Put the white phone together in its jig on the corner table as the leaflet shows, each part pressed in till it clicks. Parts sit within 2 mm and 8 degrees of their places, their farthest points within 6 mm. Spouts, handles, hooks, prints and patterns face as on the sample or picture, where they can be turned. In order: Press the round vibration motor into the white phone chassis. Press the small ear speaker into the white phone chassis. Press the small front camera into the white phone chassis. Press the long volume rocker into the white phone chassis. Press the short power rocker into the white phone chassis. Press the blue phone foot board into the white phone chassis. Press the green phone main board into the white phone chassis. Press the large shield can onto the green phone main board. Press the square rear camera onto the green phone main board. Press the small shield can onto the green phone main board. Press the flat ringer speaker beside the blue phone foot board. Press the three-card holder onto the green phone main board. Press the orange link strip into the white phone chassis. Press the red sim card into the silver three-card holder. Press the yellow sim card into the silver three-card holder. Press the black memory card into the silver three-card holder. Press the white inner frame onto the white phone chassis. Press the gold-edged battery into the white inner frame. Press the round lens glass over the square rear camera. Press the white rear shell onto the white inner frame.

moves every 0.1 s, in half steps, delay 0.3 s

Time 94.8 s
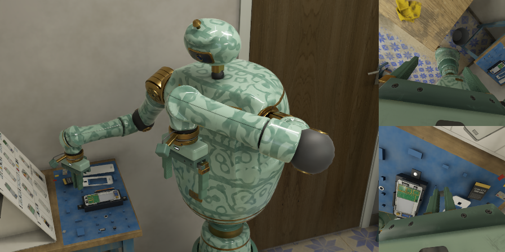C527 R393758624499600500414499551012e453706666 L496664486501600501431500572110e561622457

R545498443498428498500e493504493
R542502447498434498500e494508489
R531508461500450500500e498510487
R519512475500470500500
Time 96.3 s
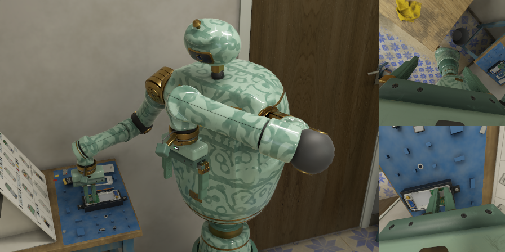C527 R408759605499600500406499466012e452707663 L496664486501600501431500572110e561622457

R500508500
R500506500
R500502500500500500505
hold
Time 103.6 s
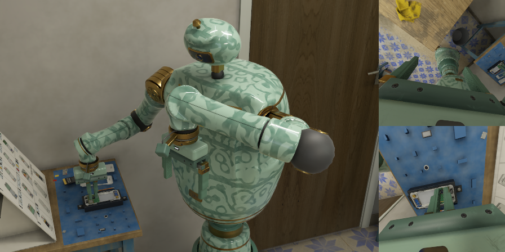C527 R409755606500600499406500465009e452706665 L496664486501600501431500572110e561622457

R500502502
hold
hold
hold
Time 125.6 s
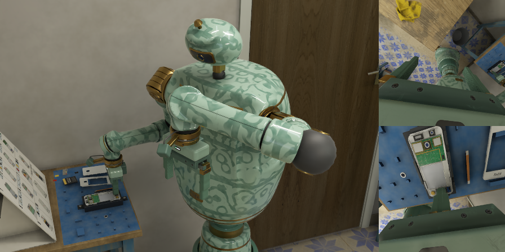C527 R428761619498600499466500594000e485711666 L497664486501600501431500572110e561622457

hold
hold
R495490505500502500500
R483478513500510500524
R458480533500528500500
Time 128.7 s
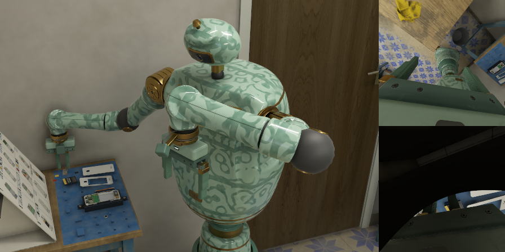C527 R366760667498600500597502524024e440703660 L496664486501600501431500572110e561622457

R502516500500500500500
R500510500
R500504500
hold
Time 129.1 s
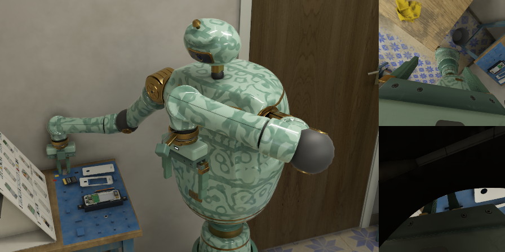C527 R366767667499600500597501524024e439704658 L496664486501600501431500572110e561622457

hold
hold
R500502500500500500491
hold
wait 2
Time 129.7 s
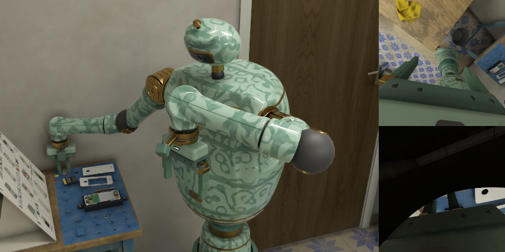C527 R366768667499600500597501524023e439704658 L497664486501600501431500572110e561622457

R502498500
R502478498
R505454493
R521438473
R539438450500498500500
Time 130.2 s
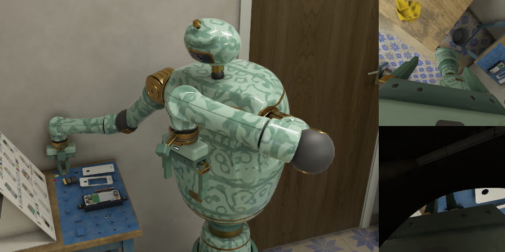C527 R366767667499600500597501524017e439704658 L496664486501600501431500572110e561622457

R555456433500496498500
R563480422498496498500
R565494418498496498500
R566498416498496498500e543522496
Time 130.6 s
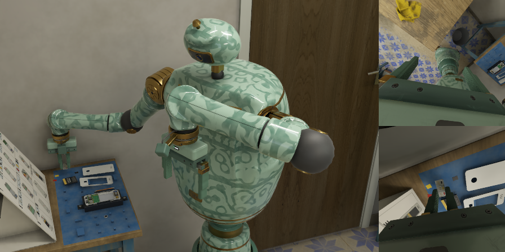C527 R370757661498600501597502525017e445706661 L496664486501600501431500572110e561622457

R566500416498494498500e540520493
R566502414e536518494
R566502414498496498500e531514495
R566502414498496498500e528512493
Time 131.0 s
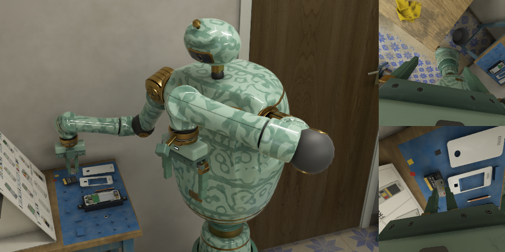C527 R384754644498600500596502528017e455711661 L496664486501600501431500572110e561622457

R566500416498494500500e522510492
R563502418e518512489
R555506429498496498500e515514484
R545512443
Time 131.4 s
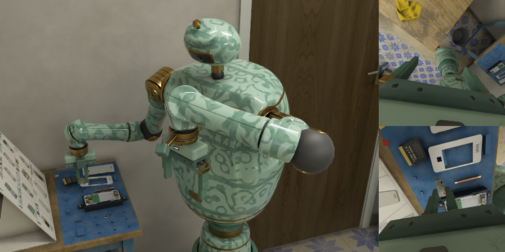C527 R397754627499600500595501531017e462714660 L496664486501600501431500572110e561621457

R531516461
R518516477
R508510491
hold
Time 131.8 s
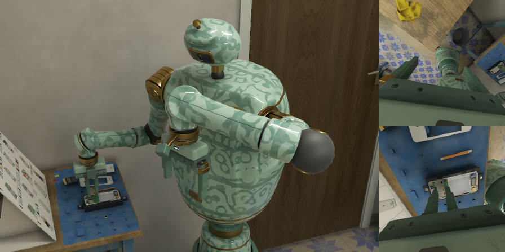C527 R409756612499600500594501534017e465716657 L496664486501600501431500572110e561621457

hold
hold
hold
hold
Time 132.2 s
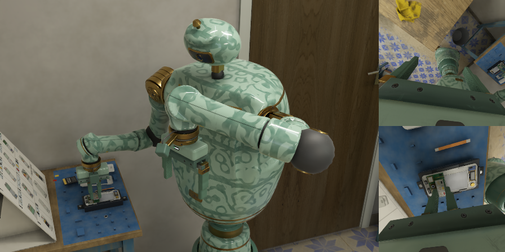C527 R411758609500600499594501534017e467718655 L496664486501600501431500572110e561621457

hold
R500504502
R500508502502498502500
R502510502
R502510500500500500500
hold
R500502500500500500510
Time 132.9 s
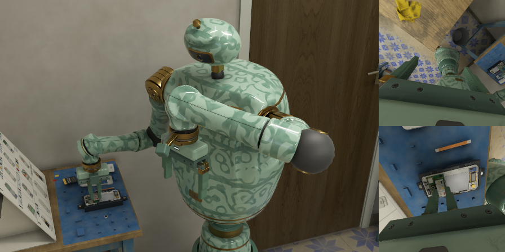C527 R411759609499600500594501535017e467718655 L496664486501600501431500572110e561622457

R500500500500500500505
hold
hold
hold
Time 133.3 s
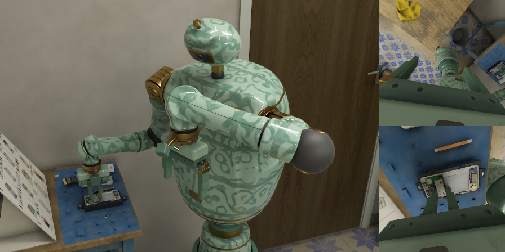C527 R411760609499600500594501535028e468718654 L497664486501600501431500572110e561621457

R500492500
R500486502
R497490508
R496498513
R496500511
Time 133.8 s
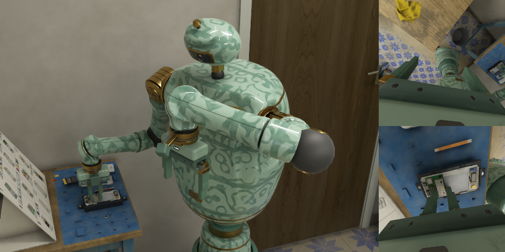C527 R411760609499600500594501534022e468718655 L496664486501600501431500572110e561622457

hold
hold
R502500500500500500477
hold
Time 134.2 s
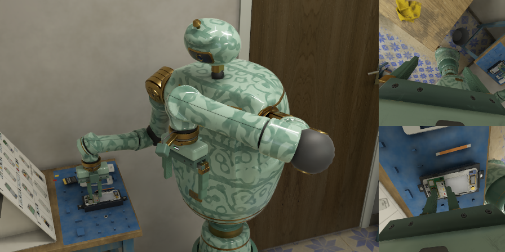C527 R410759611499600500594501534022e467717656 L496664486501600501431500572110e561621457

hold
hold
R500500500
R500510500e508508489
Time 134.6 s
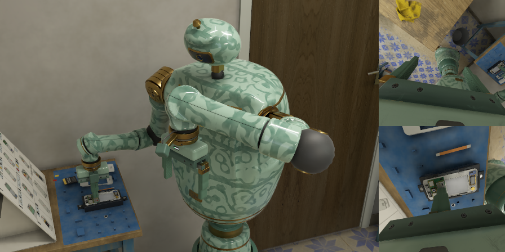C527 R410759611499600500594501534000e467717656 L496664486501600501431500572110e561621457

R500522500
R500528500
R500532500
R500534500
R502530500
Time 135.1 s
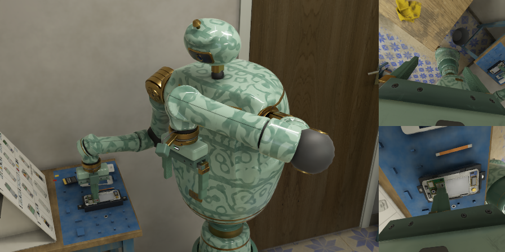C527 R410760611499600499594501534000e469718655 L497664486501600501431500572110e561622457

R502518500
R502506500
R500504500
hold
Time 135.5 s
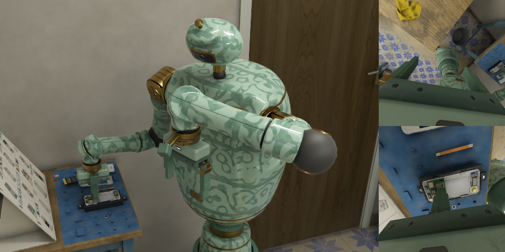C527 R410761611498600499594502534000e469718654 L497664486501600501431500572110e561622457

hold
R500504500
R500500500500498500500
R503488507500488500500
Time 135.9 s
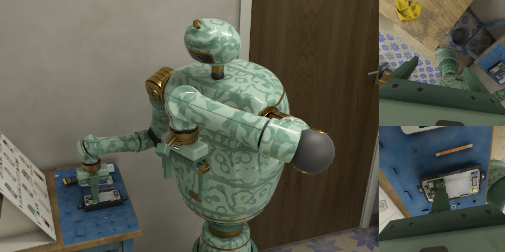C527 R410761611499600500594501534000e468718655 L497664486501600501431500572110e561622457

R503474515500476500515
R505472527500456500500e501482529
R506482536500438500500e509482530
R506492536500428500500e515482529
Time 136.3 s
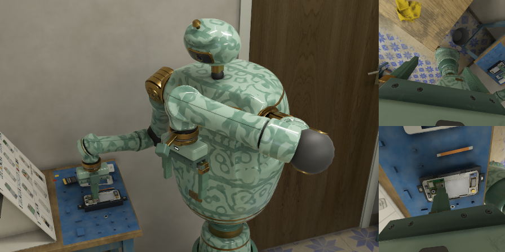C527 R411759612499600500592501540000e468718655 L496664486501600501431500572110e561622457

R506496536500426500500e515484527
R506498536500426500500e516484523
R506500534500428500500e517486521
R506502534500428500500e517486519
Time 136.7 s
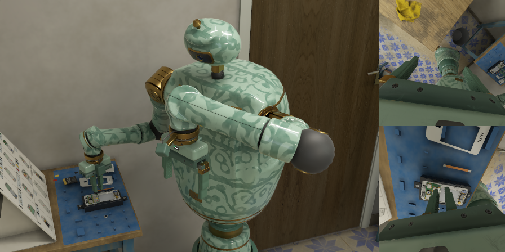C527 R412756619499600499565501576015e470714662 L496664486501600501431500572110e561621457

R508504536500428500500e519486518
R508504536500426500500e520488516
R506508536500428500500e520490514
R505514527500442500500e517494507
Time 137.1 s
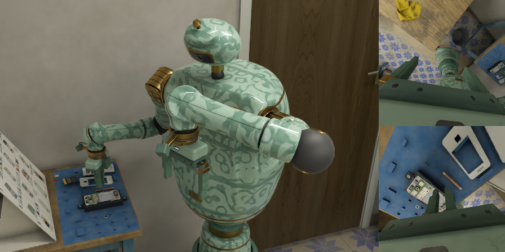C527 R413756626499600499518501598015e473711666 L496664486501600501431500572110e561622457

R505516519502456500500e512498500
R502512511502476500500
hold
hold
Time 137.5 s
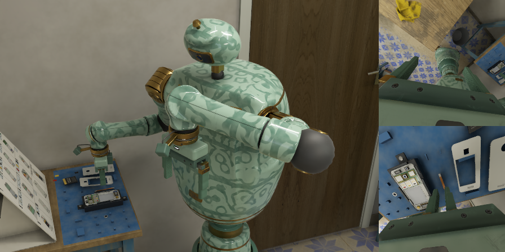C527 R414758632499600499473501596015e478709669 L496664486501600501431500572110e561622457

R500498500500500500500
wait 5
R500516500
R500532500
R502534500
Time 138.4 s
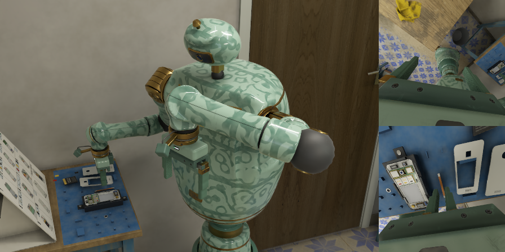C527 R414759633499600499466500594015e478709669 L496664486501600501431500572110e561622457

R502526500
R500516500
R500510500
hold
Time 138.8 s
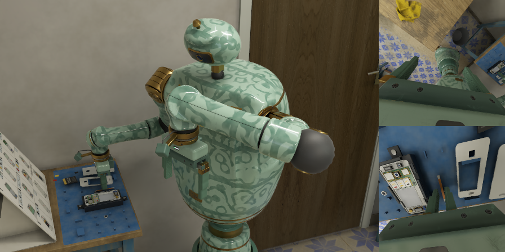C527 R414764633500600499466500594015e480710667 L496664486501600501431500572110e561622457

hold
hold
R502500500500500500492
hold
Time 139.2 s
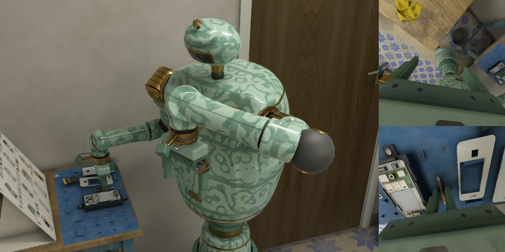C527 R414767633499600499466500594015e480711666 L496664486501600501431500572110e561622457

R500498500
hold
hold
R500496500
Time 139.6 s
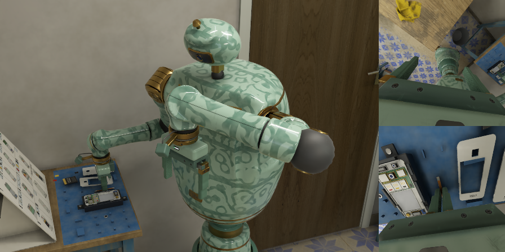C527 R414767633499600499466500594005e480711666 L496664486501600501431500572110e561622457

R500494500
hold
hold
hold
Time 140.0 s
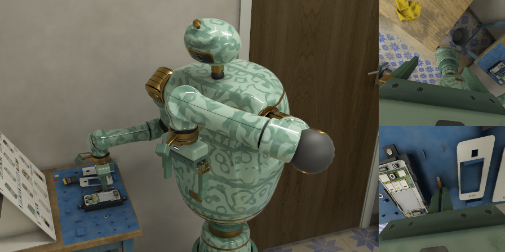C527 R414766633499600499466500594005e480711666 L496664486501600501431500572110e561622457

R503472492
R505446483
R511450459e479494506
R517474440
R514496446
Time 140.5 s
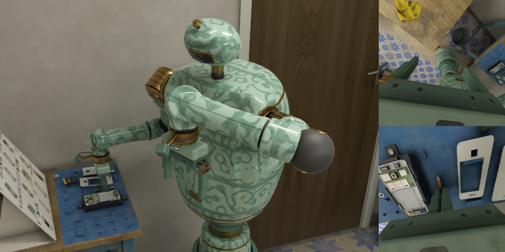C527 R414764632499600499466500594005e479710667 L496664486501600501431500572110e561622457

R508506465
R505508485
hold
hold
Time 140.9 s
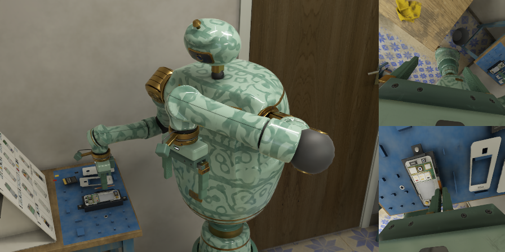C527 R417757622499600500466500594005e475710667 L496664486501600501431500572110e561622457

hold
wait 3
R500504500
R500510500
R500512500
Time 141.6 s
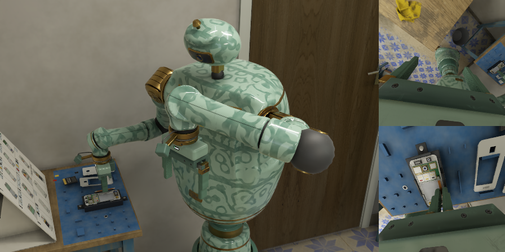C527 R418759620499600499466500594005e475711666 L496664486501600501431500572110e561622457

R502510500
hold
R500500500500500500505
hold
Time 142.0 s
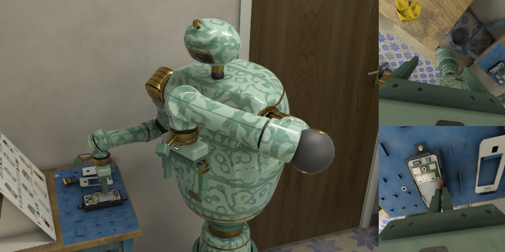C527 R418760620499600499466500594005e476712665 L496664486501600501431500572110e561622457

hold
R500494500
R500486500
R497488495
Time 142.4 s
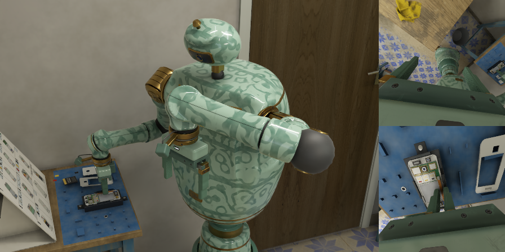C527 R418761620499600499466500594010e476712665 L497664486501600501431500572110e561622457

R494496491
R495500491
R499500496
Re505506493
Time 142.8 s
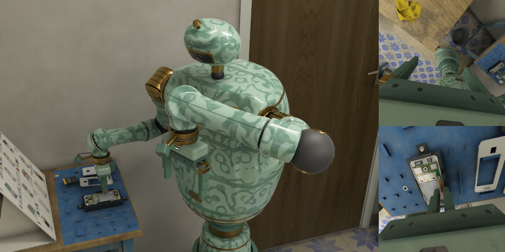C527 R417759620499600500466500594010e475711666 L497664486501600501431500572110e561622457

R500500500500500500489
hold
hold
hold
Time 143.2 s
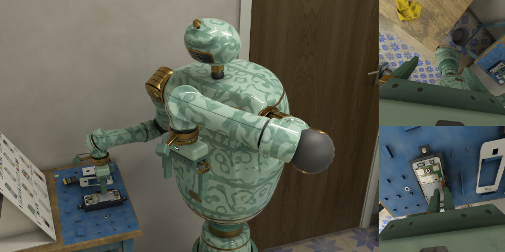C527 R417759619499600499466500594010e474712665 L496664486501600501431500572110e561622457

R502500500
R502508500
R502516500
R500514500
R500506500
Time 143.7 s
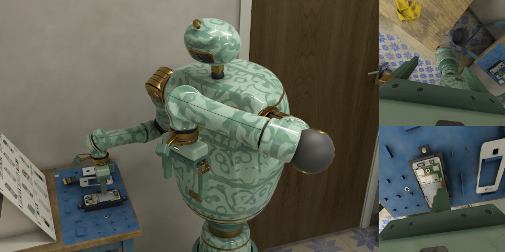C527 R417759619499600500466500594000e474712664 L496664486501600501431500572110e561622457

hold
hold
R500508500
R500510500
